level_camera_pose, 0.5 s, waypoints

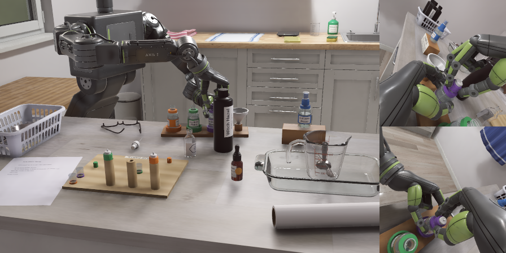R 70 411 1418, 0 100 0, 88 0 47, 18, tips 14 27 124, 24 58 126, 6 62 125, -10 40 66, -21 39 60. L 71 449 1420, -17 26 -95, -98 1 18, 32, tips 16 -23 125, 24 -70 125, 6 -70 125, -10 -43 56, -22 -41 51. Base. Camera 512, -1 32 95, 100 3 0
R517603605500600500588500547018t500500500i500500500m500500500r500500500l500500500 L518612605483526405402501518032t500500500i500500500m500500500r500500500l500500500 B500500500

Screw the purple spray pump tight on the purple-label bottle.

R517603605500600500597500478000t503525492i498489495m499485494r500500495l501501495 L518612605483525405402500518018t502476494i498513496m500510497l501500501
